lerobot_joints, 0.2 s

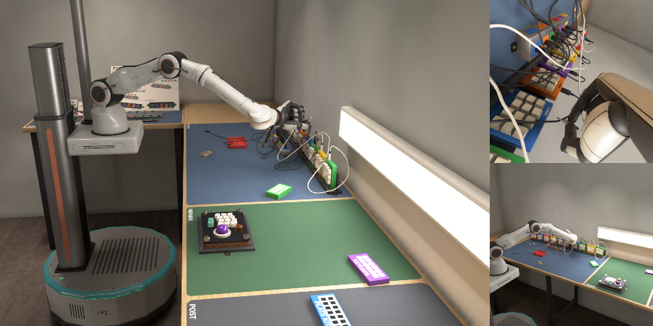R joints 26 62 60 -65 -74 1, 933 -174 153, 97 1 -25, 0 100 4, 0, tips 24 53 155, 26 76 157, 10 64 88, -14 61 78, -31 60 71. Torso joints 498. Base. Camera 420 -1955 659, 12 93 -35, 99 -12 1
{"j1.pos": 26.2, "j2.pos": 62.0, "j3.pos": 59.6, "j4.pos": -64.6, "j5.pos": -74.2, "j6.pos": 1.0, "grip.pos": 0, "thumb_x.pos": 24.5, "thumb_y.pos": 53.5, "thumb_z.pos": 155.2, "index_x.pos": 26.2, "index_y.pos": 75.9, "index_z.pos": 157.2, "middle_x.pos": 9.6, "middle_y.pos": 64.5, "middle_z.pos": 87.5, "ring_x.pos": -14.2, "ring_y.pos": 61.4, "ring_z.pos": 78.3, "little_x.pos": -31.3, "little_y.pos": 59.7, "little_z.pos": 71.0, "t1.pos": 498.3, "forward.pos": 0.0, "left.pos": 0.0, "turn_left.pos": 0.0}

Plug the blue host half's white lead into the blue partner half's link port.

{"j1.pos": 26.2, "j2.pos": 62.0, "j3.pos": 59.6, "j4.pos": -64.6, "j5.pos": -74.1, "j6.pos": 1.0, "grip.pos": 0, "thumb_x.pos": 28.1, "thumb_y.pos": 68.7, "thumb_z.pos": 147.0, "index_x.pos": 28.2, "index_y.pos": 62.9, "index_z.pos": 150.1, "middle_x.pos": 9.6, "middle_y.pos": 64.2, "middle_z.pos": 88.0, "ring_x.pos": -14.6, "ring_y.pos": 61.2, "ring_z.pos": 78.4, "little_x.pos": -31.3, "little_y.pos": 59.7, "little_z.pos": 72.0, "t1.pos": 498.3, "forward.pos": 0.0, "left.pos": -0.1, "turn_left.pos": 0.0}
